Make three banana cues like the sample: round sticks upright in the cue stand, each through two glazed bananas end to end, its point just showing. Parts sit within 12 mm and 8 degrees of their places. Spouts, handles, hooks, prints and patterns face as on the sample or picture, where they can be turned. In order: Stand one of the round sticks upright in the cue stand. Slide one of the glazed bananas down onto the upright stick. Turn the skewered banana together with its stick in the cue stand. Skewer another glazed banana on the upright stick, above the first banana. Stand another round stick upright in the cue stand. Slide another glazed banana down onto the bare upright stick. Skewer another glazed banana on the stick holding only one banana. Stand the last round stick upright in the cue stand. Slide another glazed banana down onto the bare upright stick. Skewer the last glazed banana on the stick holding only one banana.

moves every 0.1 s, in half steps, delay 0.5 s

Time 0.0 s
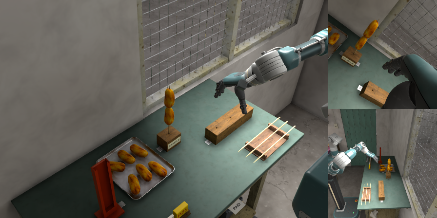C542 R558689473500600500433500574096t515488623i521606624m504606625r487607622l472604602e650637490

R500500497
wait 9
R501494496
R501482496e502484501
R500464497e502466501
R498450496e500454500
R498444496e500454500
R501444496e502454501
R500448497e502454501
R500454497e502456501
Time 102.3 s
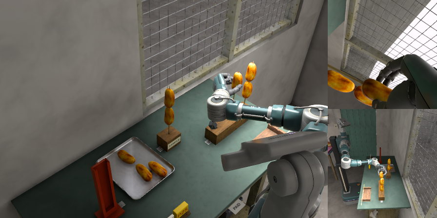C542 R571708521581515557443498582029t513524624i523568625m506568625r490543556l478542551e618681437

R501546496t504512498
R501532496t503509498i499495499m500496499
R501516498t501503500i500498500m500499500
R499508496t499500500i500501500m500501500
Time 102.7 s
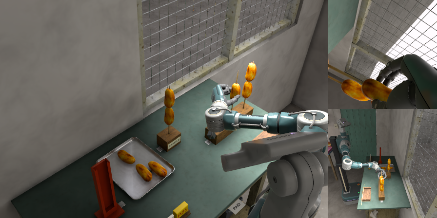C542 R571721521581515557443498582029t513524624i523568625m506568625r490543556l478542551e616687437

Rt500499500i500501500m500501500
Rt500499500i500502500m500502500
Rt501498500i500502500m500502500
Rt501495500i500506500m500506500r500499501l500499501
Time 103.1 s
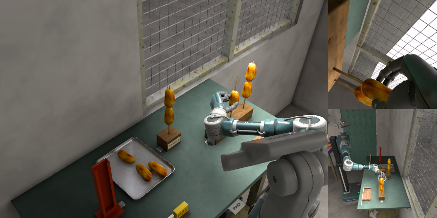C542 R571729522581515557443499582029t514524624i523569625m506568625r490543556l478542551e614691437

Rt501493500i500507500m500507500r500499502l501497503
Rt501495500r500498506l500499504
Rr500499504l500499503
Rr500499506l501500505
R493496494t501500500r500499505l501499504
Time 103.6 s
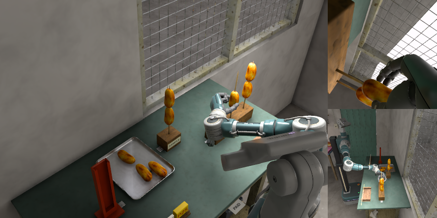C542 R571730521581516557443499582034t513522625i523571626m506571625r490543556l478542551e614692437

R487494488l501500504
R477494479498496499500l500500502
R470492473494492500500t500503500i500497500m500498500
R467490468489486501500t500504500i500498500
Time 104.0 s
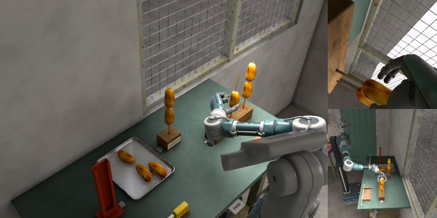C542 R571730521581516557443499582046t514516625i523578626m506578625r490541561l478540554e614692437

R466490466485480502500t500502500
R468492466481474503500t500503500i500498500m500498500
R472492467477470502500t500500499i501499500
R476492466474468503500t500500499
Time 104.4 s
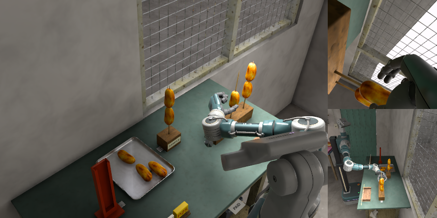C542 R568730520580516557442499582047t515516625i523578626m506578625r490540565l479539559e613693437

R476494466474468503500t500499500
R475496464476468504500
R475498464476468504500
R475498462476468504500
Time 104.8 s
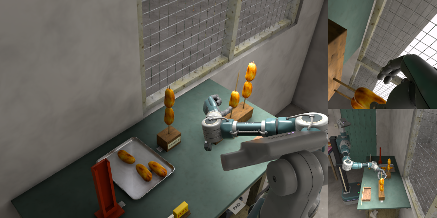C542 R561729514572523566432506573041t515519625i523576626m506576625r490540565l479539559e616688437

R475498462474468503500
R473500461474468503500
R471502461477468502500
R468504458477468502500
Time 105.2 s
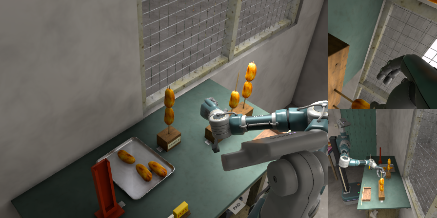C542 R555728508555536575417516553041t515519624i524575626m506575625r490540565l479539559e621675435

R465504455476468504500
R459506453476468504500
R454508450477466502500
R444512447477466502500
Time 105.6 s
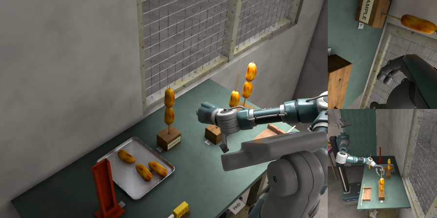C542 R549729501537551578407522530041t515519624i524575626m506575625r490540565l479539559e624663433

R438514446477466502500
R433518442477466502500
R427520440477466502500
R425522440477466502500e482632512
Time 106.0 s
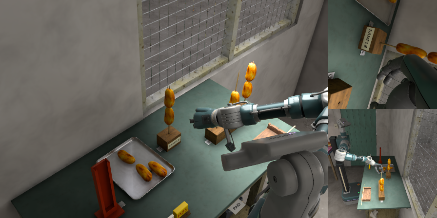C542 R541731492518564575403523504041t515519624i524575626m506575625r490540565l479539559e625657432

R423526441477466502500e466640509
R424526446479466502500
R427530449479464500500
R438534456479464500500
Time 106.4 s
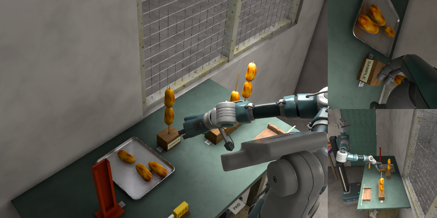C542 R528734481501575566405521477041t515519624i524575626m506575625r490540565l479539559e623662434

R446538462479466500500
R460536472481470501500
R472534480483474502500
R485524487487480501500
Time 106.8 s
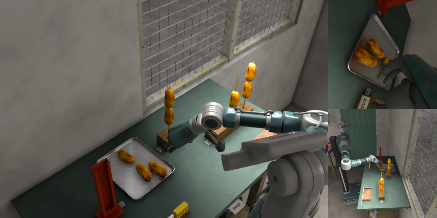C542 R512740470486585551413514453041t515519624i524575626m506575625r490540565l479539559e616689436

R492518492491486502500
hold
hold
hold
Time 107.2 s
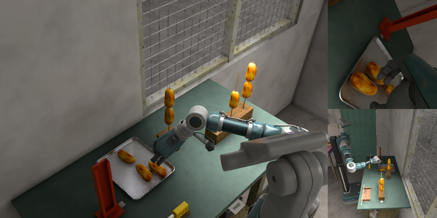C542 R500748462476591533427505432041t515519624i524575626m506575625r490540565l479539559e604704437

hold
R501500498
hold
R501500498
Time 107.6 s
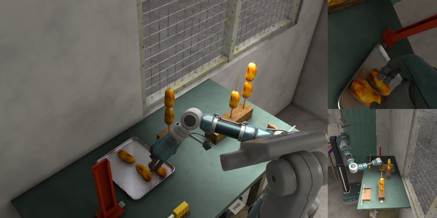C542 R498752460471593524435499424041t515519624i524575626m506575625r490540565l479539559e599708437

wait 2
R501506498501498498500
R501514498
R499524498500496500500
R499530498500496500500
R499532498500496500500
R501530498t500503500i500496500m500497500
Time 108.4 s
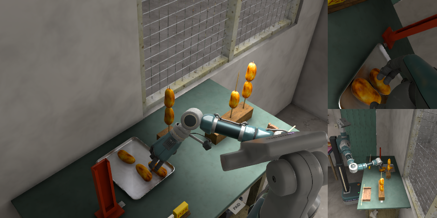C542 R498752460472593524435500424041t515519624i524575626m506575625r490540565l479539559e599708437

R501524496t500505500i500494500m500495500
R501516496t500505500i500494500m500495500
R501508498t500504500i500493500m500495500
Rt500499500i499499500m500495500
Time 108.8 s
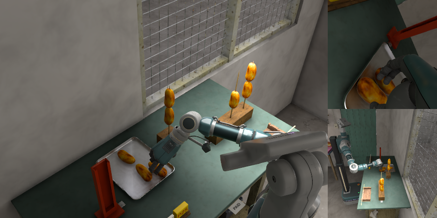C542 R498757460472593523437500423041t515519624i524575626m506575625r490540565l479539559e598710436

Rm501495500
Rt501504499i499496499m500499499
Rt501510499i500493499m500499499r500500499l500500499
Rt501514497i500492498m500497498r500500497l501500497
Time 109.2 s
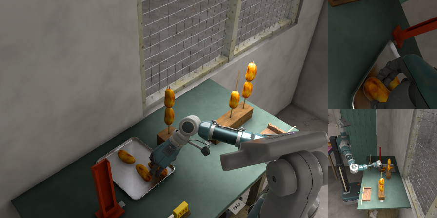C542 R498762460471593523437500422032t515522624i524570626m506570625r490540565l479539559e597712435

Rm500496498
Rr500500497
R501498496m500496499r500500497l500500498
R501492496l500500498
R501482496r500500497l500500498
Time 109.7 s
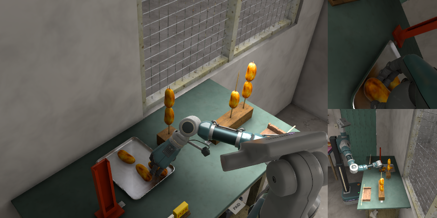C542 R497762460471593523437500422030t514522624i524568626m506568625r490540565l479539559e597713435

R499466498501502502500t502511498r499500497l500501498
R498456499505504504500
R498456501512506508500r500501498l500501498
R497460503518510511500
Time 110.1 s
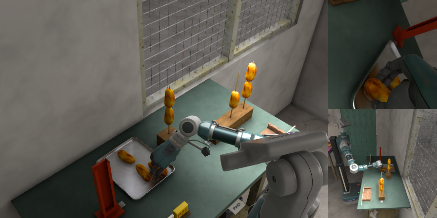C542 R498762460472593523437500422029t514523624i524568626m506567625r491540561l479539555e597713435

R496472507523514515500
R493482511526516518500r499501499l500501499
R494490515530518519500
R497492520532518519500
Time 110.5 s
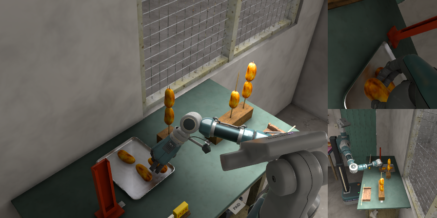C542 R497756460470592526436501423029t514523624i524568626m506567625r490540558l479540553e598711436

R502490523533520517500t502512498r500502499
R508488523531520517500
R516480523531522515500
R525474523532522513500
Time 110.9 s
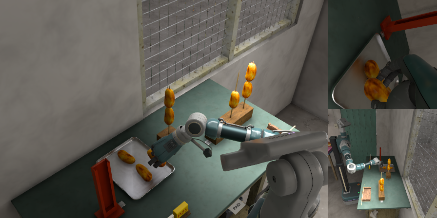C542 R496750463465583544428506431029t515523624i524568626m506567625r490541557l478541552e604707435

R533466524532524513500
R539462523532524511500
R547452523531526509500
R555446526531528507500
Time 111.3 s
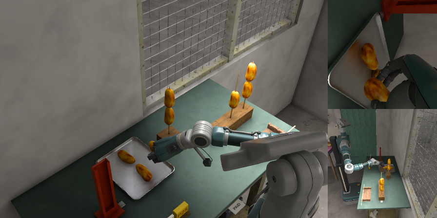C542 R497748469463566565418510443029t515523624i524568626m506567625r490543556l478542551e611706433

R561440527529530506500e523546446
R567436529530530504500e519544447
R570430532529532502500
R572426532527532501500
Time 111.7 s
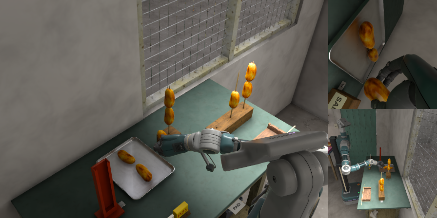C542 R504740475471547583409513460029t515523624i524568626m506567625r490543556l478542551e617710427

R571424534525532501500
R573424537525532501500
R572426539523532498500
R572426541523532498500
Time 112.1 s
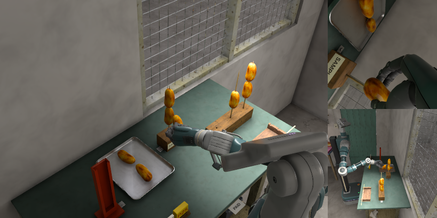C542 R518727482488528595403515483029t515523624i524568626m506567625r490543556l478542551e623718416

R571424543523532498500
R572426547521532498500
R571428551521532498500
R568432554521532500500
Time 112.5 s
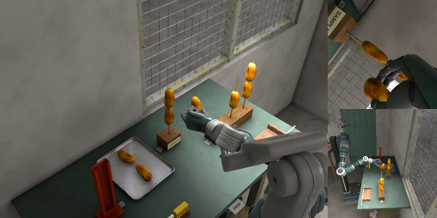C542 R533711490509512599401515507029t515523624i524568626m506567625r490543556l478542551e624722411

R565436557521534500500
R560442560521534498500
R556454559522534496500
R551466556521534498500
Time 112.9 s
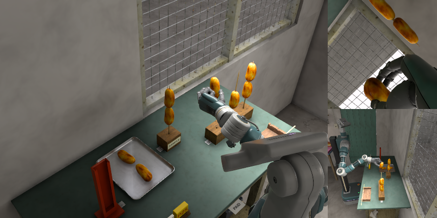C542 R549696499531497595406514531029t515523624i524568626m506567625r490543556l478542551e624722411

R541478549521530498500
R529488537517526498500
R518496524513518499500
R513498512508512500500
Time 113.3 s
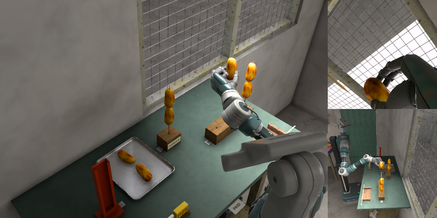C542 R563683512552483584416509554029t515523624i524568626m506567625r490543556l478542551e619722416

hold
R502498499502502499500
hold
hold
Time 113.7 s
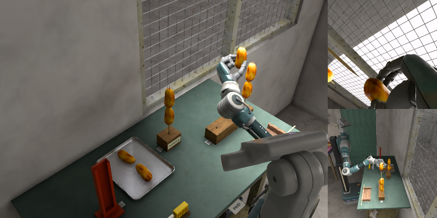C542 R572679521568473568429501571029t515523624i524568626m506567625r490543556l478542551e612723420

hold
hold
R500498494
R500496494
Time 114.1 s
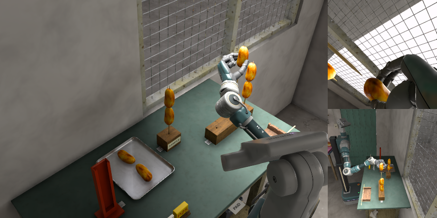C542 R573679522570470565432500573029t515523624i524568626m506567625r490543556l478542551e609724421

hold
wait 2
R499502496
R499506498502500501500
R497512497504500501500
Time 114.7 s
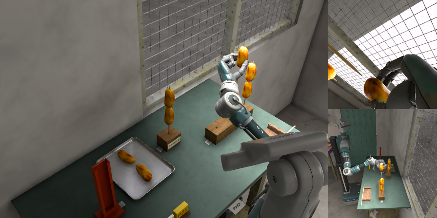C542 R573679522570470565432500573029t515523624i524568626m506567625r490543556l478542551e609724421

R497516497
R497520497
R499524496502498501500
R499528496
R501538496
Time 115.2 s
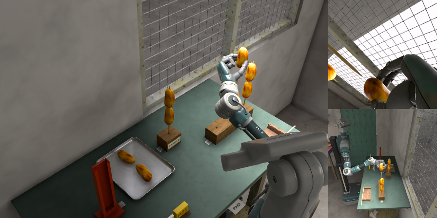C542 R573680522570470565432499573029t515523624i524568626m506567625r490543556l478542551e609725420

R499550498501500498500
R499558498e499516481
R497562495e497516481
R497562495e495518480
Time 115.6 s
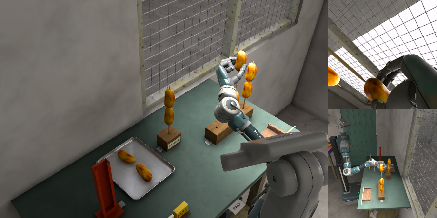C542 R572684522570469565431497573029t515524624i524568626m506567625r490543556l478542551e608727419

R497562495e493520479
R499558498e494516484
R499544498
R499530496t502509498i500495499m499497499
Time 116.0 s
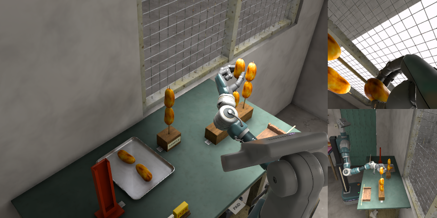C542 R572694522570468564432498573029t514524624i524568626m506567625r490543556l478542551e608730415

R499516496t501503500i500498500m500499500
R501508496t500499500i500501500m500501500
Rt500499500i500501500
Rt500499500i500502500m500502500
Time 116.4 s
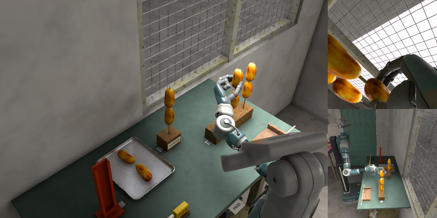C542 R571705522570468564432497573029t514524624i524568626m506567625r490543556l478542551e607734411

Rt500498500i500502500m500503500
Rt501495500i500506500m500506500r500499501l500499501
Rt501494500i499507500m500508500r500499502l500499504
Rr500498506l500499503
